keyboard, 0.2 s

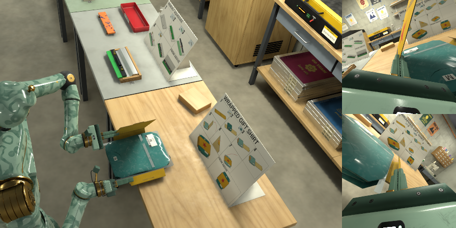R -43 1372 908, 93 -1 37, 21 -81 -54, 0. L -125 1318 1121, 93 0 37, 31 55 -78, 0. Base. Camera 1409, 7 72 69, 100 -10 0

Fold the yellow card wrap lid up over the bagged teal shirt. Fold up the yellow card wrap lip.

R> d3 r3 s5 i14 j5 x1 L> d1 f7 s4 i8 j3 x1
